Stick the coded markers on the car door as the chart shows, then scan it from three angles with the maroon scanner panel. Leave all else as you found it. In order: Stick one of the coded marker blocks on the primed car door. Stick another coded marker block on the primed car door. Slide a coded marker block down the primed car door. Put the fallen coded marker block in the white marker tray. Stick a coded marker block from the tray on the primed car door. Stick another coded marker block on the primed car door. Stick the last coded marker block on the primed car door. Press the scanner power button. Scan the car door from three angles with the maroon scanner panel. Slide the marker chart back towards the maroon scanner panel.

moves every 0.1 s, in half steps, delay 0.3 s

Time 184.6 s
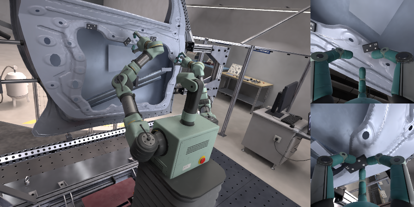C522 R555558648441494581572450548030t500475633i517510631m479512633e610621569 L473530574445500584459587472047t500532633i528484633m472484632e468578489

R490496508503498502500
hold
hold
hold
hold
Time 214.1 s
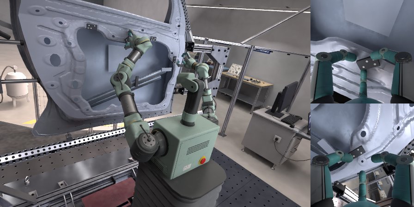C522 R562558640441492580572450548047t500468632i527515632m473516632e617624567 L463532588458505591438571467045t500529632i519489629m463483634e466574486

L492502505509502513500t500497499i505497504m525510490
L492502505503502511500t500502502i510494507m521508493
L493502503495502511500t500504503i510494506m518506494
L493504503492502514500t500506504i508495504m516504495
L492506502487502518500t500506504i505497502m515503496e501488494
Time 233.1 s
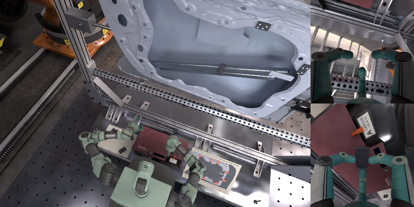C558 R545916390500600501402500480030t500475633i520513633m483510631e584845333 L475861430529565571417553485047t500532633i527484633m473484632e389827378

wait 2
R489492492500506513500 L512514479485504492500
R479488484500512527500 L523532462469508487500
R471480478499518538500 L532544444454510480500
R469476478499520543500i497494497m500500501 L537544439452512479500
R470470479497522544500 L535536436451512478500
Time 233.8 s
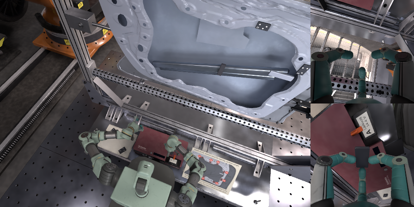C558 R544916390497600500402497481030t500475633i520513633m483510631e584844333 L476863429531567568418554484047t500532633i527484633m473484632e389827378

R471466481497522544500m501499499 L534530434451510478500
R471458483497522544500 L531522433451508478500
R474454484497522544500t500503498i497496498m500500499 L531514433452508475500
R477448485496522542500m499500500 L531506436452506475500
R479444486496522542500 L529500437452506475500
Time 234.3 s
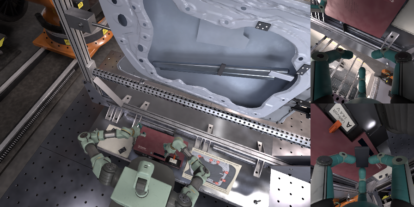C558 R536911386467595502405468496030t500475633i521512633m483510631e591847325 L483872415546579540425559470047t500532633i527484633m473484632e388826377

R482440487496522542500m500499500 L529492437452504475500
R487436487496522542500 L528486439452504475500
R489430487496522542500 L527478442452502475500
R492424488495520543500 L524472445452502475500
R494420487495520543500 L523464448452502475500
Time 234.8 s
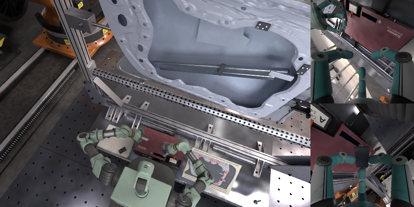C558 R531900383442581507420441511030t500475633i520512633m483509631e596849317 L490873401561578510434558453047t500532633i527484633m473484632e386826377

R498416487495520543500 L521460452451500473500
R503414487495520543500 L519454457451500473500
R505410488495520543500 L517450462451498473500
R509408487493520544500 L515444468452498475500
R513406487492520542500 L515442472452496475500
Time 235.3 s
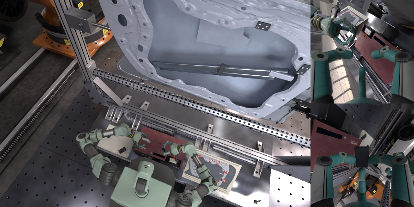C558 R529883381422561515444421524030t500475633i520512633m483509631e602849308 L495867390574565484443549434047t500532633i527484633m473484632e385825376

R517402485490520543500 L512438479452496475500
R520400486490518543500 L510436484452496475500
R523398484491518545500 L506434490452494475500
R527396482491518545500 L504430496452494475500
R530394480490518543500 L503430501452494475500
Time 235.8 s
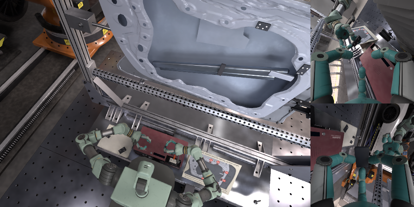C558 R531864379410536525474410535030t500475633i520512633m483509631e607849299 L498855383585541467452533418047t500532633i527484633m473484632e384827374

R529396481487516542500m501500500 L503428505452494475500e509538482
R511406490489512537500 L512434505456494475500e518550482
R485422501491510531500 L529442499461494479500e532562484
R448450517495506521500t500504498i497495497 L561462483475496486500e555570495
R424474527 L585478469e570564510
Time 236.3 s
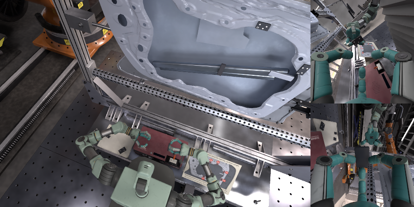C558 R536842376407510535506410544030t500475633i520512633m483509631e611848290 L499840383591513461460510409047t500532633i527484633m473484632e384830372

R434492524 L574490470
R462496512 L544496480
Ri496495497
R496496497
hold
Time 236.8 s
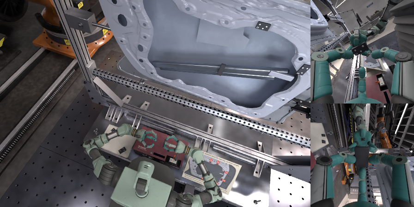C558 R526834380407501538518413546030t500475633i521512633m483509631e608850294 L512833380593500462462500407047t500532633i527484633m473484632e394843371

hold
hold
hold
L500500500
hold
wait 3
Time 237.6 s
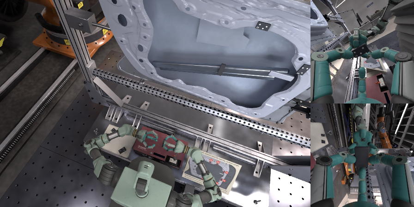C558 R525833380407501538518413546030t500475633i521512633m483509631e607851295 L513834379593500462462500407047t500532633i527484633m473484632e395843372

L521498483502490499500
L541498471504484498500
L552496465503484496500
L547494472
L536496482
L528496488
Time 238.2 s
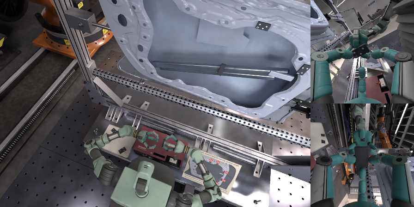C558 R525833380407501538518413546030t500475633i521512633m483509631e607851295 L515834378594500466466501406047t500532633i527484633m473484632e396844371

L519498493
R499498498 L514498493
L509498496
hold
hold
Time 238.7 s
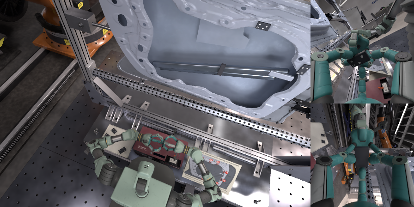C558 R526834380407501538518413546030t500475633i521512633m483509631e607851295 L523834374595499470470502405047t500532633i527484633m473484632e401846373

hold
L498498501
L497498504i501500501m500500501
L500498509
L502496513
L504496509
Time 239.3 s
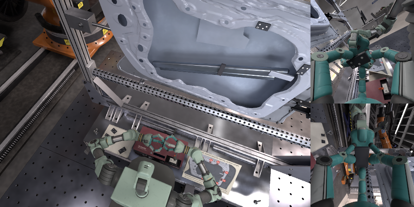C558 R526834380407501538518413546030t500475633i520513632m483509631e607851295 L524834374595499470470502405047t500532633i527484632m473484632e401846373

L506496504
hold
hold
L501498497
hold
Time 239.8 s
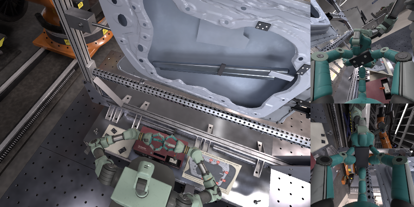C558 R526834380407501538518413546030t500475633i520513632m483509631e607851295 L525834376595499470470502405047t500532633i528484633m473484633e402847374

hold
Ri497495498m501499499
hold
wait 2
Lt500496500i496502500m504502500
hold
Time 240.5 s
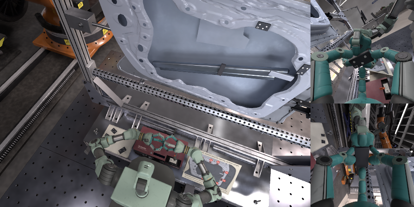C558 R526834380407501538518413546030t500475633i521512632m483510631e607851295 L525834376595500470470502405047t500532633i528484633m473484633e403847374

Lt500501500i495502499m505503499
Lt500501499i497502498m502502498
Lt500498499i496503497m503502498
Lm501501499
Lt500496498m502502499
Lt500497499i497503499m503502499
hold
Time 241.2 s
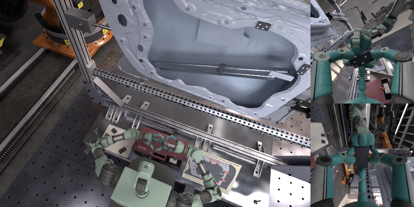C558 R526834380407501538518413546030t500474633i521512632m483509631e607851295 L525834376595499470470502405041t500531633i524486632m477486632e403847374

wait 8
L501500497t500497499i496503498m503502498
L504502498
Ri497496498m500498499
hold
Lm502502499
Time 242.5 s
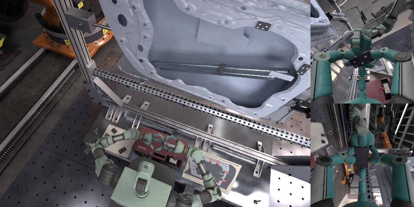C558 R526834380407501538518413546030t500474633i521512632m483509631e607851295 L525834376595499470470502405040t500531633i524486632m478487632e403847374

hold
Ri496496498m502501500
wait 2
Rt500502499i498498499m499500500
Rt500499500i499500500m499499500
Rt500498500i501501500m498500500
Rt500497500i503502500m497501500
